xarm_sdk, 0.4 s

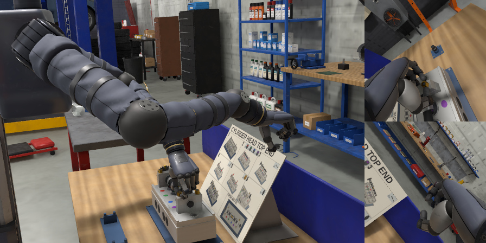R 666 -278 1093, 38 -3 -92, 87 33 35, 12, tips 17 28 107, 17 66 108, 6 43 74, -9 40 66, -21 39 59. L 415 -113 924, 0 1 -100, -11 99 1, 8, tips 18 -31 106, 18 -63 108, 7 -44 74, -10 -40 66, -21 -39 59. Base. Camera 54 -1274 1452, 30 92 -23, 95 -32 -5
right.set_servo_cartesian([665.8, -277.7, 1092.6, 159.1, 9.1, 107.5])
right.set_gripper_position(103)
right.move_thumb(17.1, 27.8, 106.7)
right.move_index(17.3, 65.7, 108.1)
right.move_middle(6.1, 43.2, 73.6)
right.move_ring(-9.5, 40.0, 65.8)
right.move_little(-21.5, 39.0, 59.4)
left.set_servo_cartesian([415.0, -112.6, 924.3, 179.6, 0.0, -173.8])
left.set_gripper_position(68)
left.move_thumb(17.8, -31.0, 106.2)
left.move_index(18.0, -63.4, 107.7)
left.move_middle(6.7, -43.9, 73.5)
left.move_ring(-9.6, -40.2, 65.9)
left.move_little(-21.4, -39.2, 59.1)
base.move(0.0, 0.0, 0.0)

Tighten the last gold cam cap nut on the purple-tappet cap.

right.set_servo_cartesian([665.6, -276.8, 1093.3, 159.1, 9.2, 107.5])
right.set_gripper_position(104)
right.move_thumb(16.7, 27.7, 106.9)
right.move_index(17.3, 65.6, 108.1)
right.move_middle(6.1, 43.5, 73.6)
right.move_ring(-9.5, 39.9, 65.8)
right.move_little(-21.1, 39.1, 59.0)
left.set_servo_cartesian([414.4, -110.3, 924.5, 179.9, 0.0, -133.4])
left.move_index(18.2, -63.4, 107.7)
left.move_middle(6.6, -43.9, 73.6)
left.move_ring(-9.6, -40.2, 66.2)
left.move_little(-21.2, -39.3, 59.3)
